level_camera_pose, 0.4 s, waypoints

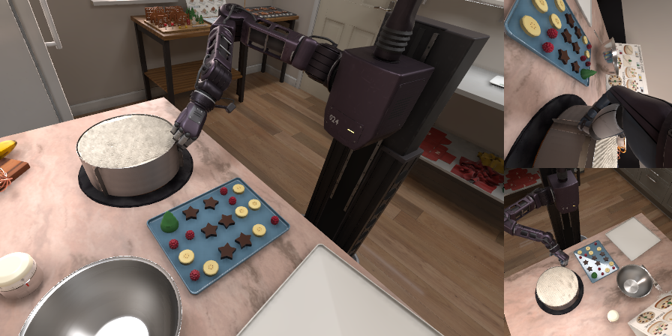R -142 440 564, -52 85 0, 0 0 -100, 0, tips 14 35 104, 14 42 105, 5 38 53, -8 36 47, -18 35 42. Base. Camera 527, 7 66 75, 99 -11 0
R465610391448585500500500400000t500500500i500500500m500500500r500500500l500500500 B500500500

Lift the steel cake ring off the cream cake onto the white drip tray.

R466609391447585500500500400000t502534478i508465474m500499501r500500499l501499501
